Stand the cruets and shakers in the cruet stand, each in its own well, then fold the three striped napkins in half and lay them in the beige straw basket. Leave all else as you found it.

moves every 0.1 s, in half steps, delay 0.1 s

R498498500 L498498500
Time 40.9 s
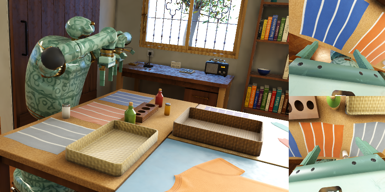C515 R465574574499600500479500402110e416541526 L469581680501600500480500402110e473530752

R498492500 L498494500e495490503
R496478501500500498500e493478504 L496480501e482464502
R494462501e487458505 L496462501500500498500e472440503
R494448501e484444510 L494446501e467430502
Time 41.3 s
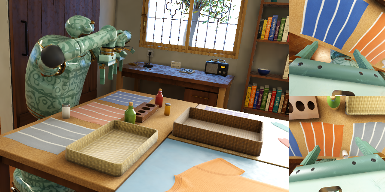C515 R465571574500600500479500402110e415539526 L469579680501600500480500402110e471527753

R496442501e486440512 L496440501e467430500
R500450500e490448511 L500450500e473442500
R502460500e492456508 L500460500e481452498
R500462500e492454508 L500462498e483452498
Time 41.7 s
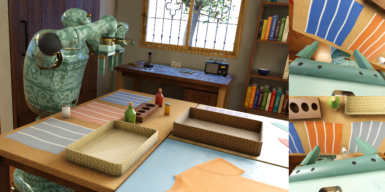C515 R464560575500600500479500402110e412527528 L469568680501600500480501402110e464513753

R500460500e490452509 L500462498e481450498
R500466500500500500500e492456508 L500466500e483454498
R502480500e493464506 L502480501e489462498
R504494501 L504494499500500502500e496478499
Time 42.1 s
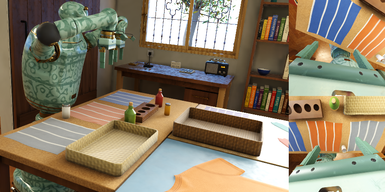C515 R464553574500600500479500402110e410518530 L469560680501600500480501402110e461503752

hold
L500500500
R500496500500500500500
hold
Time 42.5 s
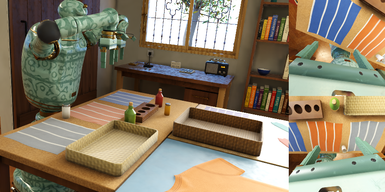C515 R465553574500600500479500402110e410516530 L470561680500600501480501402110e460501752

B500502499
B502510496
B504521491
B506534486
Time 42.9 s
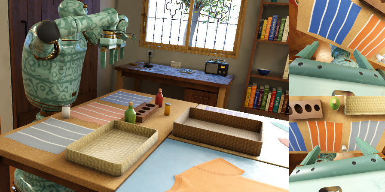C515 R465553575500600501478501402110e410515532 L470560681501600501479501402110e461500753

B508544481
B510553477
B512560475
B512564473
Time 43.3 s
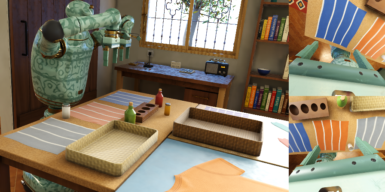C515 R467553589500600500473500404110e410516546 L479560693501600501474501404110e472500764

B513566472
B513565472
B512562474
B511557476
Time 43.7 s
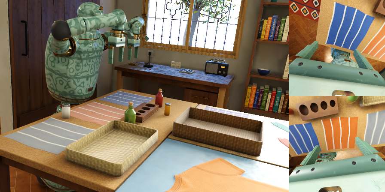C515 R472553607500600500465500406110e412515568 L492560710501600500466501406110e491500781

B509550479
B507540483
B505529488
B504517493
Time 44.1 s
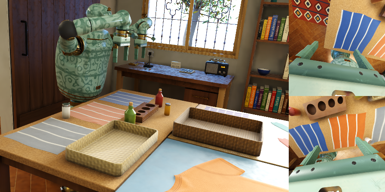C515 R477553619500600500460500408110e414515586 L503560722500600500461500408110e507500793

hold
hold
hold
hold
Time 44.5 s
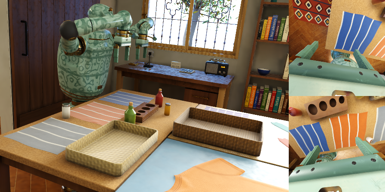C515 R478553620500600500459500409110e415515589 L504560722501600501460501408110e510500795

hold
hold
hold
hold
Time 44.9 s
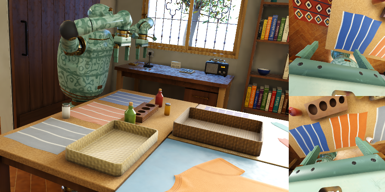C515 R478553621500600500459500409110e415515589 L504560723501600501460501408110e510500795

hold
R511506502500502498500 L500502502500504500500
R525516500497506497492 L499506504500510500495
R544528502495510495500 L502512508500518500500
R562540502494512493488 L503516512500526500496
